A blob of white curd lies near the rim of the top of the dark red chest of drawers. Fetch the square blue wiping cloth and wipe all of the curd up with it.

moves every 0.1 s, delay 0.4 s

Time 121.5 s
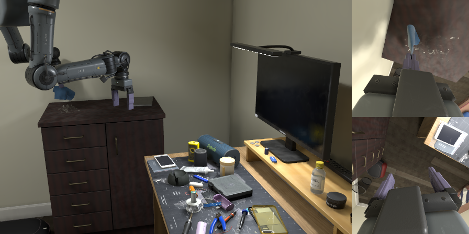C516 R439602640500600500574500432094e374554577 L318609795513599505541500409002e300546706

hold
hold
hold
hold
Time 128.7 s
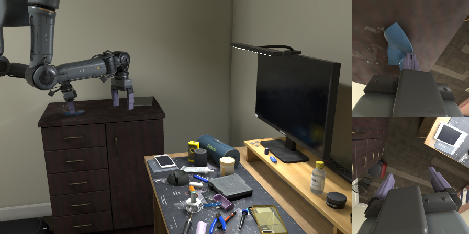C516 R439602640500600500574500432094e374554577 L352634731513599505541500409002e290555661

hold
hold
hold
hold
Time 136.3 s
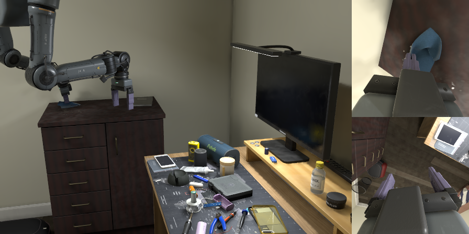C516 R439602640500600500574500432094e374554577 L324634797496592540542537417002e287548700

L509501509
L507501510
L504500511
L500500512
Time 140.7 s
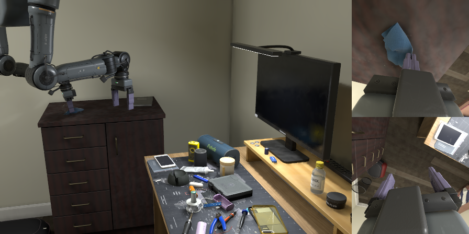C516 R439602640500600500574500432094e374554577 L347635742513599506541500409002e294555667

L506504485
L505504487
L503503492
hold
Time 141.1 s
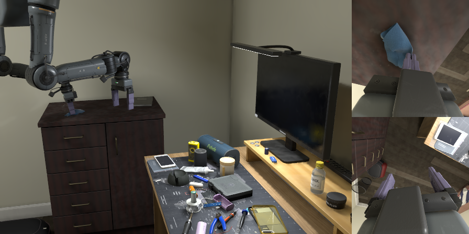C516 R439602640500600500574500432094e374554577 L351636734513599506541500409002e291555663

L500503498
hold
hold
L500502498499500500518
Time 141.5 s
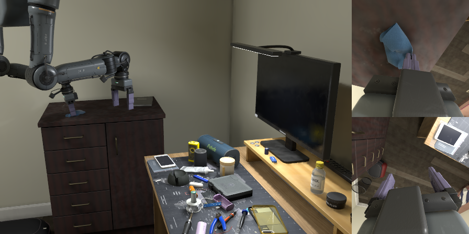C516 R439602640500600500574500432094e374554577 L353637730513599506541501409002e290555661

L500501498499500500530
hold
L500499499500500500536
L500497501500500500500
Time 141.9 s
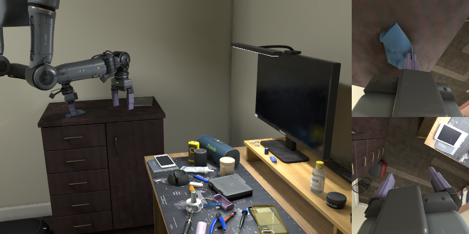C516 R439602640500600500574500432094e374554577 L353637730513599506541501409002e290555661

L500497501
L501497501
L500494500500500500509
L500482500
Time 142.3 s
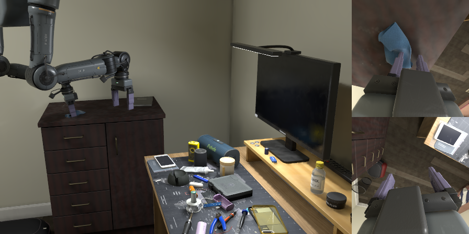C516 R439602640500600500574500432094e374554577 L353637729513599506541500409044e290555661

L500470499500500500509
L502464497
L504463494500500500509
L508461490
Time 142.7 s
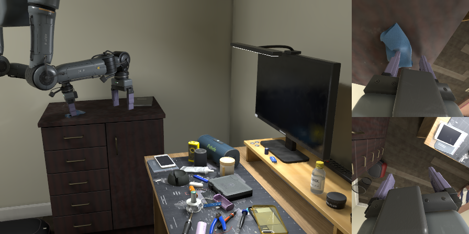C516 R439602640500600500574500432094e374554577 L353634730513599506541500409053e290555661

L511459486499500500509
L513458483
L513462484
L508477490
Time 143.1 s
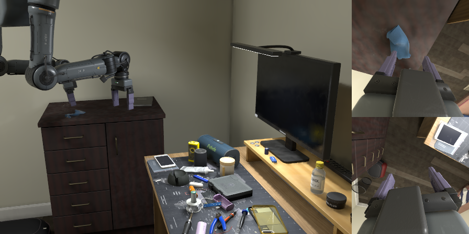C516 R439602640500600500574500432094e374554577 L354618728513599506541500409071e290554656

hold
L500500500
hold
hold
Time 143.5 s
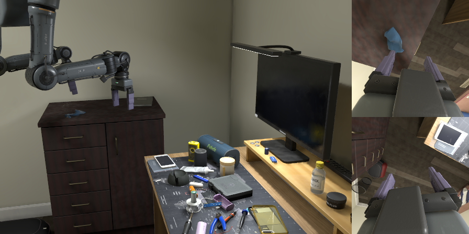C516 R439602640500600500574500432094e374554577 L359600721513599506541500409080e290553653

hold
hold
hold
hold
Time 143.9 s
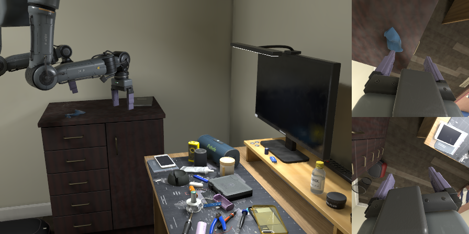C516 R439602640500600500574500432094e374554577 L360600721513599505541499409080e291553653

hold
hold
hold
hold
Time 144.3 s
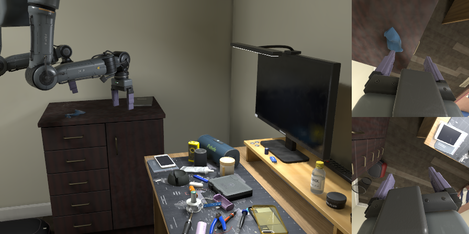C516 R439602640500600500574500432094e374554577 L360600721513599505541499409080e291553653

hold
hold
hold
hold
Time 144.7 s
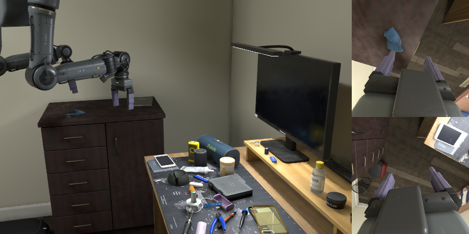C516 R439602640500600500574500432094e374554577 L360600721513599505541499409080e291553653

hold
hold
hold
hold
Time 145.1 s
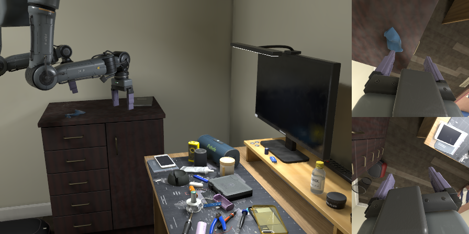C516 R439602640500600500574500432094e374554577 L360600721513599505541499409080e291553653

done
